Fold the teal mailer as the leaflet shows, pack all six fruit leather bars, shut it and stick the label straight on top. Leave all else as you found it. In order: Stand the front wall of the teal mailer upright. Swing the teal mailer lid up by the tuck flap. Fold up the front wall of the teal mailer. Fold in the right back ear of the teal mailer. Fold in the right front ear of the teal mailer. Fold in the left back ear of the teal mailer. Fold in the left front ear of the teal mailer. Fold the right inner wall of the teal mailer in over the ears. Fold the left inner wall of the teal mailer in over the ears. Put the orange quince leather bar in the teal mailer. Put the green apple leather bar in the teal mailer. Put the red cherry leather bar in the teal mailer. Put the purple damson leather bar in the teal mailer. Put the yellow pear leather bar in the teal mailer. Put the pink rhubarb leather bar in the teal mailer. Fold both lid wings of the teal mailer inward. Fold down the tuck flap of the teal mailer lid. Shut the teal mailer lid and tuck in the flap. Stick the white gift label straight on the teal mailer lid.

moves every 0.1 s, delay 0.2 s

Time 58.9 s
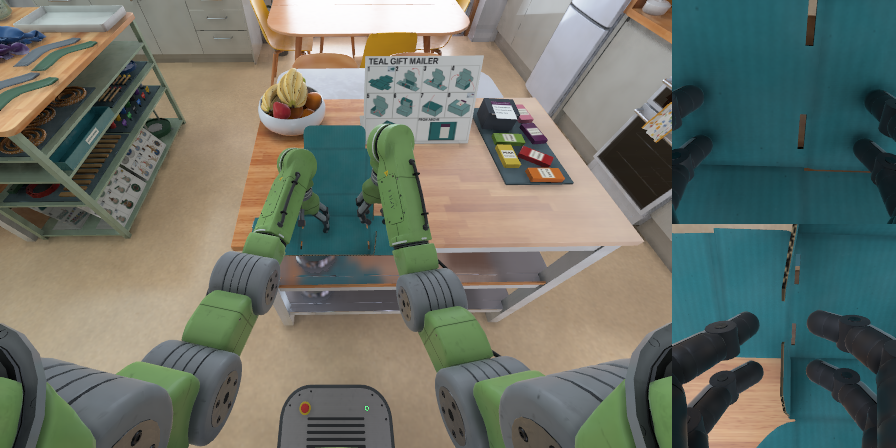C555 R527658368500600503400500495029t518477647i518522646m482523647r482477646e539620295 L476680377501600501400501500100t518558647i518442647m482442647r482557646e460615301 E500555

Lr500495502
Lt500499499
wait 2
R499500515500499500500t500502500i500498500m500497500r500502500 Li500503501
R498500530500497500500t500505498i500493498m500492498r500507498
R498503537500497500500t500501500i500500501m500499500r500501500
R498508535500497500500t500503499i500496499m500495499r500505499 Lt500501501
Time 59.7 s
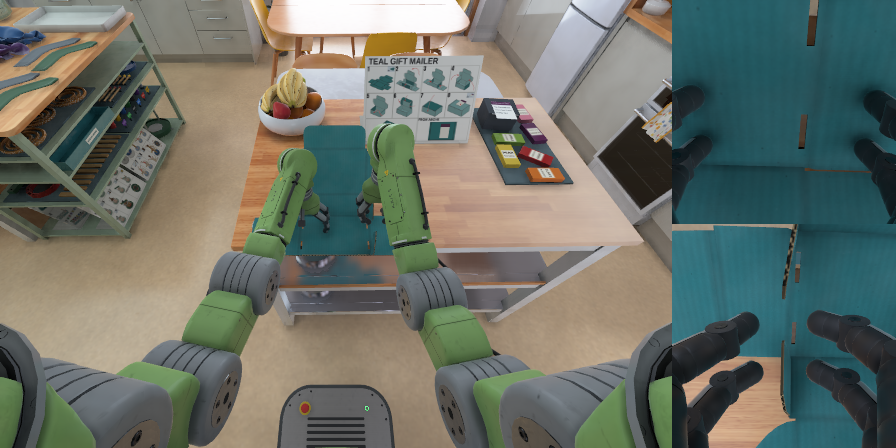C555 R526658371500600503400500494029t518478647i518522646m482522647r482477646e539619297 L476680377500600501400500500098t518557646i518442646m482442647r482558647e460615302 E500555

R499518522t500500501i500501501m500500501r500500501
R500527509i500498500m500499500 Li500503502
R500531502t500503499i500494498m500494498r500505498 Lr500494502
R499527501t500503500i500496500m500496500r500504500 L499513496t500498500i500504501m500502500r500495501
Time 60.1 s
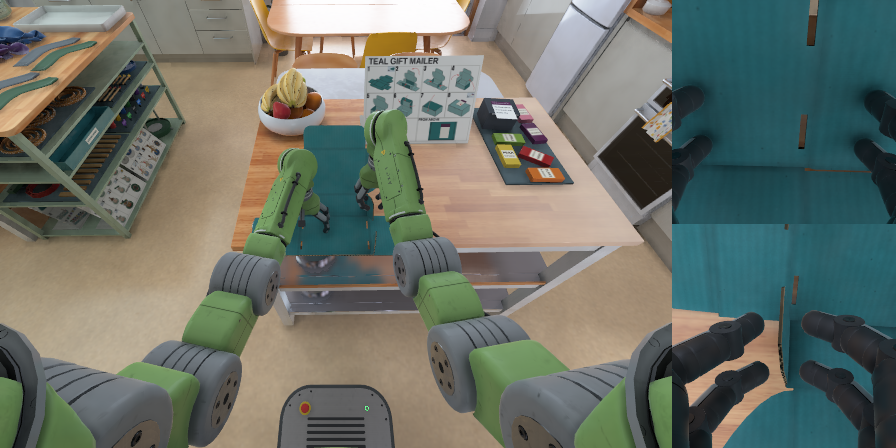C555 R526660383500600502400500490022t518481646i518519646m482518646r482481646e537614308 L476680377500600501400500500099t518557646i518442646m482442647r482558647e460615301 E500555

R499517500t500504501i500497501m500497501 L499500495t500495500i500508501m500507501r500493501
R500507500i500499502m500499502 L499483494t500491500i500514501m500513501r500487501
Rt500504501i500497501m500497501r500503501 L499460494t500489501i500518501m500517501r500482501
Rt500506500i500495500m500495500r500504501 L500445494t500493500i500510500m500510500r500490500
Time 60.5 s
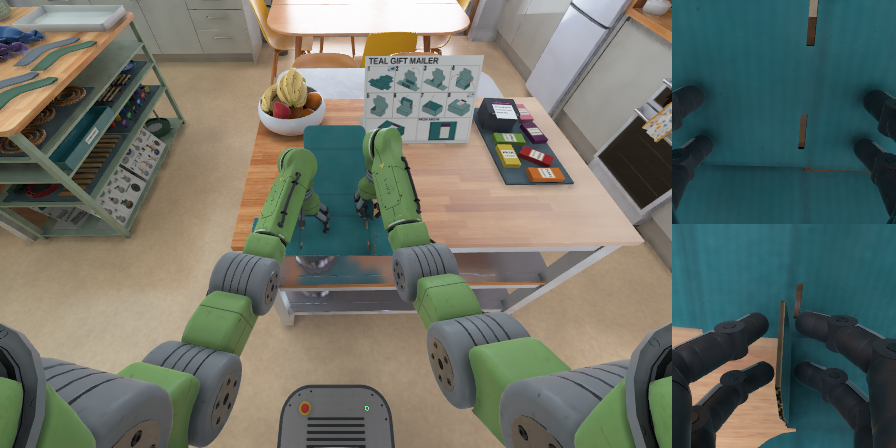C555 R526672383500600502401500490015t518484646i518515646m482514646r482485646e538618306 L476680375500600500400500500096t518556647i518444647m482444647r482557647e460615300 E500555

Rt500506500i500494500m500494500 L499453493500501500500t500505500i500495499m500496499r500504499
Rt500506500i500494500m500494500r500505500 L496468495501503499500t500503499i500493499m500494499r500506499
Rt500506500i500494500m500494500r500506500 L492482497501505498500t500501499
R499501500501500500500t500501499i500495499m500499499r500506499 L489489499502506497500t500497500i500501500m500501500r500499500
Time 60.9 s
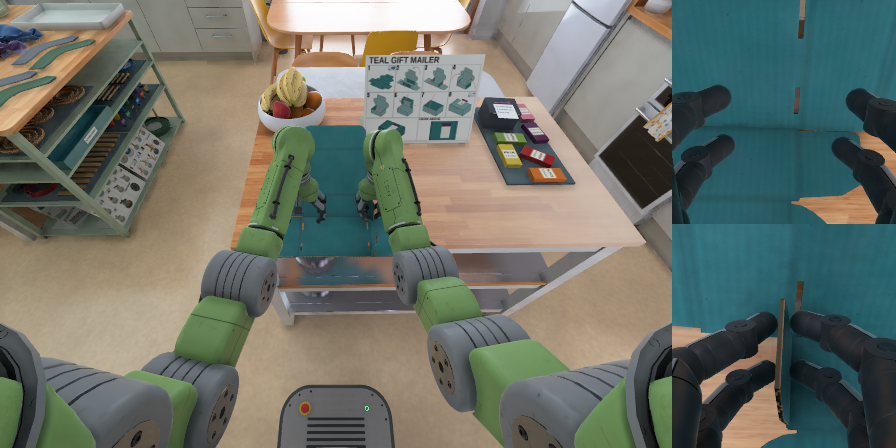C555 R526672382500600503400500490007t518489647i518512647m482511647r482488647e538618304 L476664373500600501400500500072t518546647i518459648m482458647r482542648e460609296 E500555

R498505496504503500500t500503499i500497499m500496499r500502499 L487495499503508496500t500497500i500503500m500503500r500497500
R497509490507507501500t500507497i500492496m500491496r500507497 L486496498504508496500t500494500i500509500m500509500r500491500
R496512486508509501500t500511495i500487494m500486494r500512494 L486497497504508496500i500504500m500504500r500496500
R497513487508510501500t500512494i500485493m500483492r500514493 L487498497504508496500i500505500m500505500r500495500
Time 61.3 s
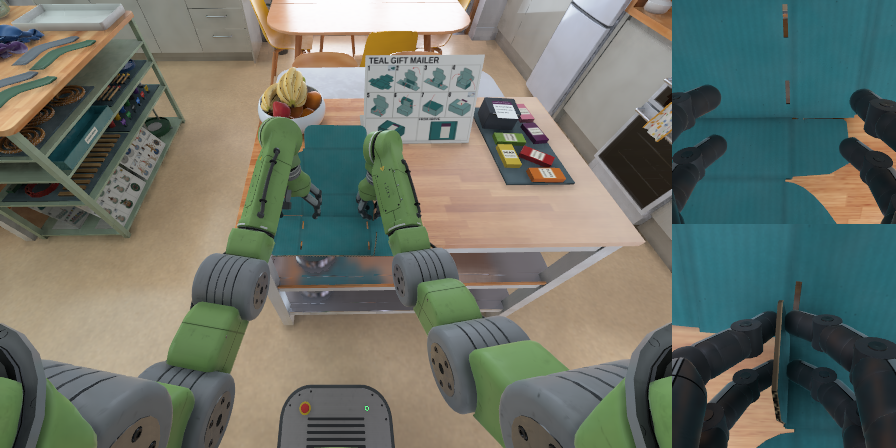C555 R526673382500600506400500492000t518491647i518508647m482508647r482492647e538620303 L472657373505600504401505510079t518548647i518453647m482453647r482547647e457608295 E500555

R497515490507509501500 L487499498504508496500t500496500
R498517491506507502500i500485492m500485493 L487499499505508496500t500498500i500505500m500505500r500495500
R499519494503505501500r500512495 L487499499505508496500t500493500i500510499m500510499r500490499
R500518496 L487499499504508496500t500496500i500504500m500504500r500496500
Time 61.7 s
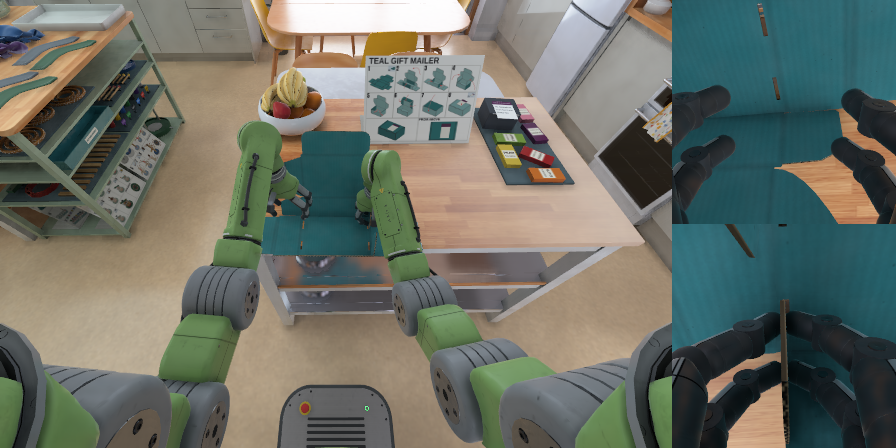C555 R524676379500598518400499505000t518493647i518507647m482507646r482493645e538629293 L466656373512599509403510522068t518543646i518459647m482459647r482541647e453612292 E500555

L487499500504508496500t500495500i500503500m500503500r500497500
R501512498i500485493m500485493r500513494 L487500500504508496500i500503500m500503500r500497500
L487500500504508496500t500494500i500509499m500509499r500491499
L488499500504507497500t500496500i500503500m500503500r500497500
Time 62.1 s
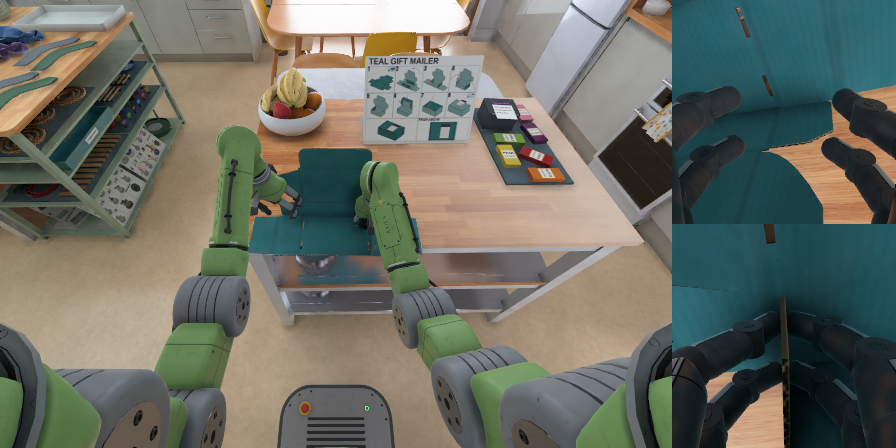C555 R524679379500597522400498509000t518493646i518507646m482506646r482493645e539632291 L461655373520597514407514534056t518537647i518465647m482465646r482535647e449614290 E500555

L493499500502504498500t500496500i500504500m500504500r500496500
L498500501t500499500i500498500m500498500r500502500
Li500498500m500498500r500502500
hold
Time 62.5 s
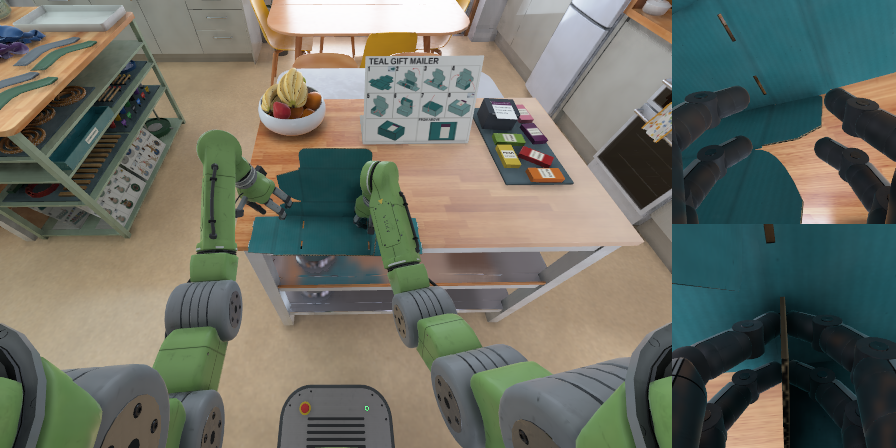C555 R524679379500598522400498509000t518493646i518507646m482506646r482493645e539631291 L456655373526595517412516544046t518532647i518470646m482470646r482530646e446616289 E500555

hold
hold
L500500501
L500501502
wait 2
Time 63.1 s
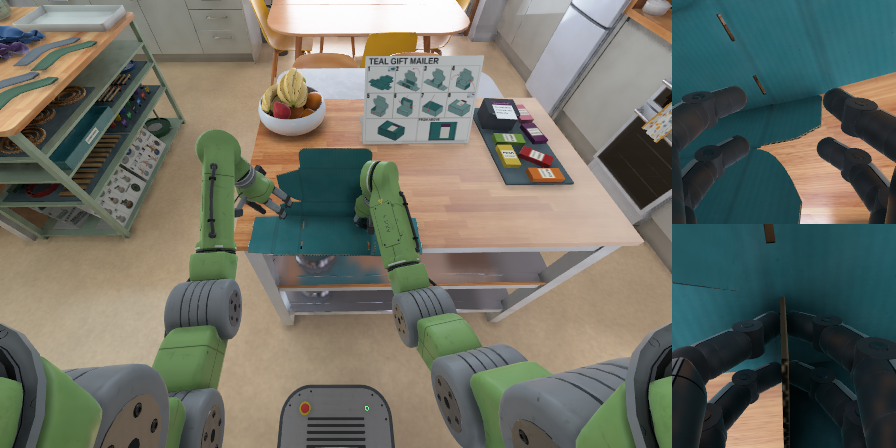C555 R524679379500598522400498509000t518493646i518507646m482506646r482493645e539631291 L456655374526595517412516544047t518532647i518469646m482469646r482531646e446616289 E500555

hold
L497504498503506498500t500499500i500502500m500502500r500498500
L494509496506511497500t500495499i500507499m500507499r500493499
L492513500507512496500t500495500i500504500m500504500r500496500e493515492
Re501502500 L492516506507512497500i500504500m500504500r500496500e493515500
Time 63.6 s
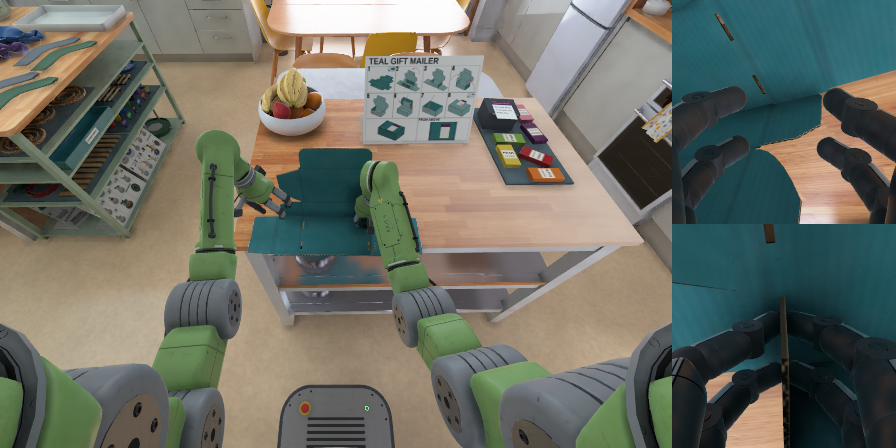C555 R524679379500598522400498509000t518493646i518507646m482506646r482493645e539631291 L455656373527595517413516547047t518532647i518469646m482469646r482531646e445616289 E500555

L494519514506511498500t500500501i500500501m500500501r500500501
L496521521505511500500t500498500i500503500m500503500r500497500
L499524526504510502500t500499500i500500501m500500501r500500501
L503523526504509503500t500499500
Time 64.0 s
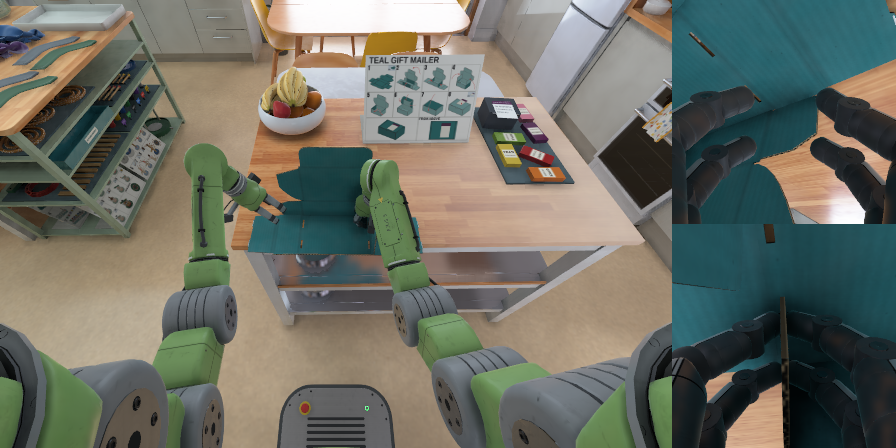C555 R524679379500598522400498509000t518493646i518507646m482506646r482493645e539631291 L453660375535592521423515561037t518527646i518473646m482473646r482527646e442621289 E500555

L515516516503506502500i500499500m500499500r500501500
L525508504
L522505491
L514505481
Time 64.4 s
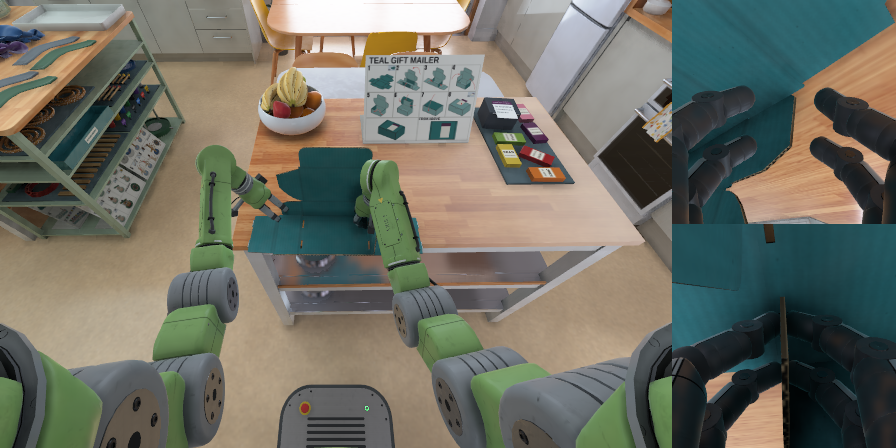C555 R524679379500598522400498509000t518493646i518507646m482506646r482493645e539631291 L454670385536591520433510573037t518526647i518474647m482474647r482527647e442621296 E500555

L511506474500499503500
L512508472499499505500
L517508473498500506500
L523506477498500505500r500498500
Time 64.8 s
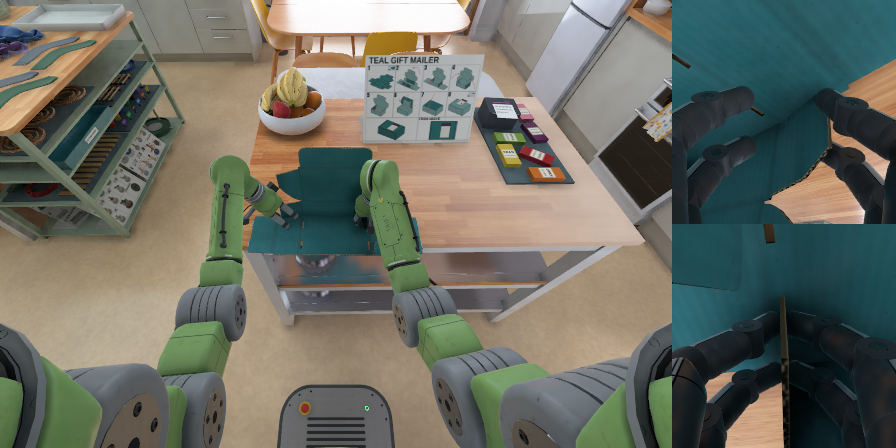C555 R524679379500598522400498509000t518493646i518507646m482506646r482493645e539631291 L461672380535591521432509573037t518526647i518474647m482474646r482527647e446625289 E500555

L530504484r500497500
L533502491
L534501501r500496499
L533500509r500496499
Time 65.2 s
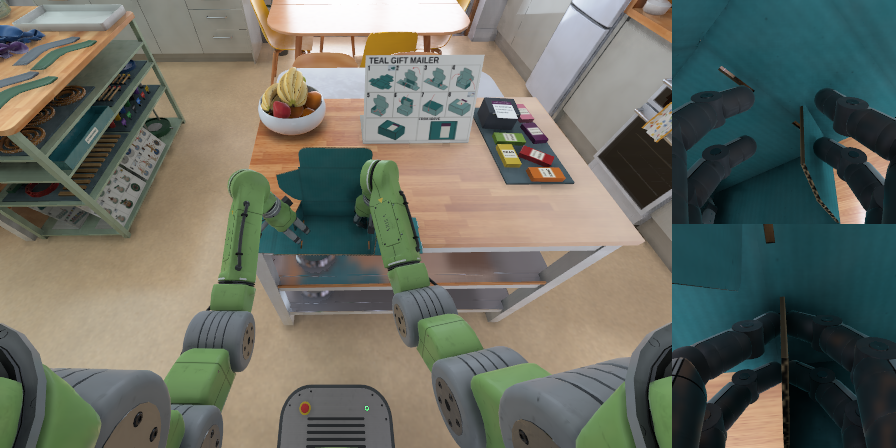C555 R524679379500598522400498509000t518493646i518507646m482506646r482493645e539631291 L470675368527594520431504572037t518526647i518474646m482474646r482529647e450629280 E500555

L528500516
L521501518
L511500512
L502499503
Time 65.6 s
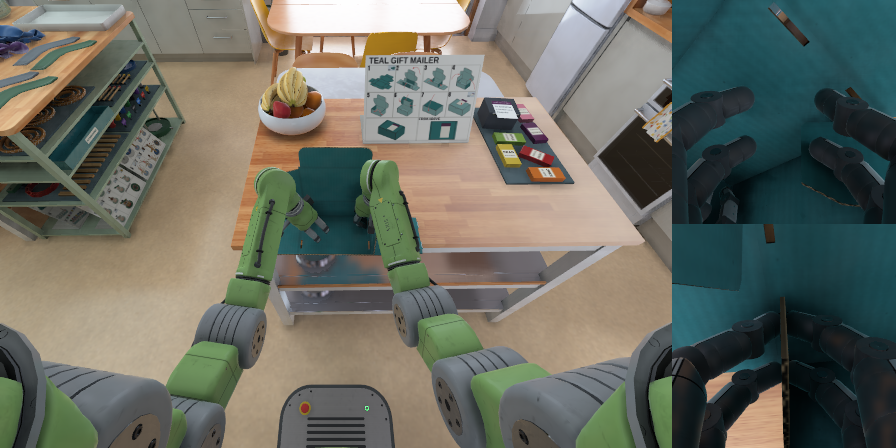C555 R524679379500598522400498509000t518493646i518507646m482506646r482493645e539631291 L482675370527594520431505572037t518526647i518474646m482473646r482526646e455627284 E500555

L491500491
L480500484r500501500
L469500484r500501501
L462499488r500502501
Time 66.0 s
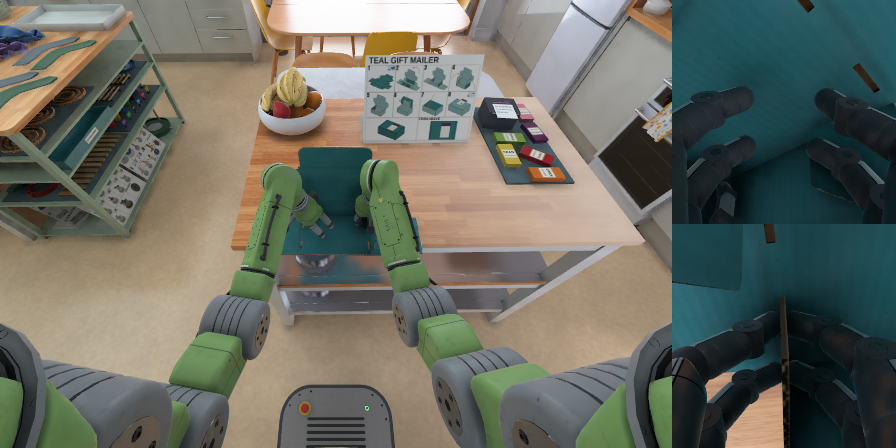C555 R524679379500598522400498509000t518493646i518507646m482506646r482493645e538631291 L485675372528594520431505572037t518526647i518474646m482473646r482524646e455627285 E500555

L462491491
L467481490m500501500
L473473480
L477472469497501500500t500498500i500502500m500502500r500498500
